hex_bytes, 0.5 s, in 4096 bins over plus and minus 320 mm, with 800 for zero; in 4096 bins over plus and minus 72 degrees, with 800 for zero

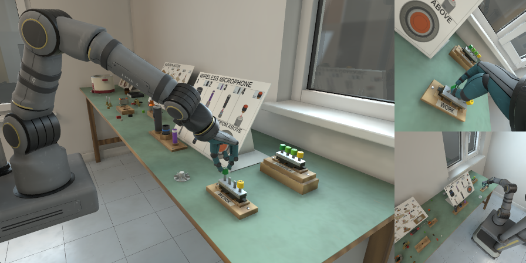R 70 298 576, 5 100 0, 93 -5 37, 4, tips 13 27 104, 13 51 105, 6 37 57. Base. Camera 379, 0 33 94, 100 1 0

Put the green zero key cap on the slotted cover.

8027F982A800800800FFF7F77FA806800800800800800800800800800
